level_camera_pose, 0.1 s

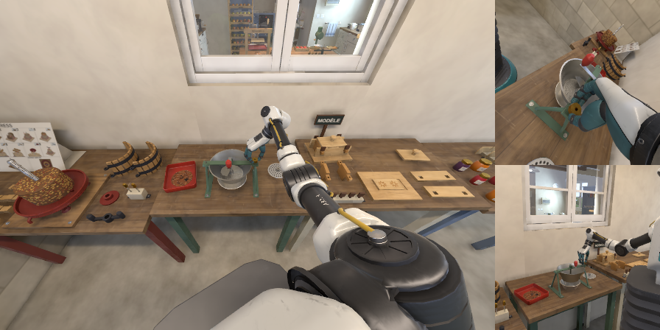R 37 569 575, 0 100 0, -97 0 -24, 21, tips 16 28 124, 24 63 126, 6 65 125, -10 43 55, -22 42 50. Base. Head -29 47. Camera 760, 0 73 69, 100 0 0
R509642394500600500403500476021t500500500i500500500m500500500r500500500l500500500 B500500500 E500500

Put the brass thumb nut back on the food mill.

R509642394500600500403500476006t501524492i498488496m500487495
